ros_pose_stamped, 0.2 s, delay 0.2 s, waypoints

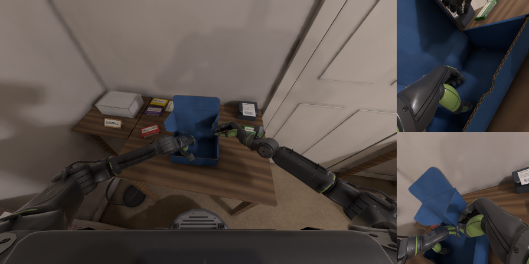R 479 -88 921, 9 93 -35, 100 -9 0, 2, tips 15 37 124, 21 54 125, 4 56 125, -13 57 122, -28 58 109. L 470 56 780, 9 1 -100, -83 55 -7, 57, tips 15 -11 124, 21 -83 126, 4 -83 125, -13 -83 122, -28 -85 110. Base. Head 0 52. Camera 93 0 1412, 62 0 -79, 0 -100 0
right_pose: {position: {x: 0.4788, y: -0.0881, z: 0.9214}, orientation: {x: -0.604, y: -0.555, z: -0.423, w: 0.384}}
right_gripper: {position: 0.0024}
right_thumb: {thumb_x: 0.0153, thumb_y: 0.0375, thumb_z: 0.1244}
right_index: {index_x: 0.0211, index_y: 0.0542, index_z: 0.1249}
right_middle: {middle_x: 0.0039, middle_y: 0.0556, middle_z: 0.1250}
right_ring: {ring_x: -0.0125, ring_y: 0.0568, ring_z: 0.1217}
right_little: {little_x: -0.0275, little_y: 0.0584, little_z: 0.1089}
left_pose: {position: {x: 0.4696, y: 0.0559, z: 0.7800}, orientation: {x: -0.476, y: 0.878, z: -0.016, w: 0.043}}
left_gripper: {position: 0.0569}
left_thumb: {thumb_x: 0.0152, thumb_y: -0.0109, thumb_z: 0.1245}
left_index: {index_x: 0.0209, index_y: -0.0826, index_z: 0.1257}
left_middle: {middle_x: 0.0038, middle_y: -0.0828, middle_z: 0.1253}
left_ring: {ring_x: -0.0127, ring_y: -0.0834, ring_z: 0.1216}
left_little: {little_x: -0.0277, little_y: -0.0850, little_z: 0.1096}
base: {forward: 0.0000, left: 0.0000, turn_left: 0.000}
head: {pan: -0.001, tilt: 0.909}

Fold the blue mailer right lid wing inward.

right_pose: {position: {x: 0.4841, y: -0.1279, z: 0.9222}, orientation: {x: -0.604, y: -0.556, z: -0.424, w: 0.382}}
right_gripper: {position: 0.0094}
right_thumb: {thumb_x: 0.0152, thumb_y: 0.0320, thumb_z: 0.1243}
right_index: {index_x: 0.0215, index_y: 0.0639, index_z: 0.1258}
right_middle: {middle_x: 0.0039, middle_y: 0.0616, middle_z: 0.1250}
right_ring: {ring_x: -0.0125, ring_y: 0.0622, ring_z: 0.1217}
right_little: {little_x: -0.0276, little_y: 0.0628, little_z: 0.1089}
left_pose: {position: {x: 0.4675, y: 0.0570, z: 0.7642}, orientation: {x: -0.479, y: 0.876, z: -0.026, w: 0.043}}
left_gripper: {position: 0.0429}
left_thumb: {thumb_x: 0.0217, thumb_y: -0.0193, thumb_z: 0.1243}
left_index: {index_x: 0.0208, index_y: -0.0827, index_z: 0.1257}
left_middle: {middle_x: 0.0038, middle_y: -0.0834, middle_z: 0.1252}
left_ring: {ring_x: -0.0127, ring_y: -0.0835, ring_z: 0.1216}
base: {forward: 0.0001, left: -0.0001, turn_left: -0.001}
head: {pan: 0.005, tilt: 0.907}
